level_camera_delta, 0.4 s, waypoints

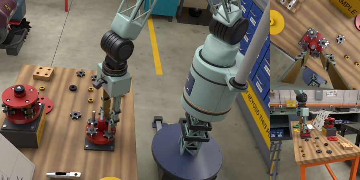R 7 838 838, 0 100 0, -53 0 85, 51. Camera 924, 8 63 77, 99 -13 0

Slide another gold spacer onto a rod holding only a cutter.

R501476501500501500495
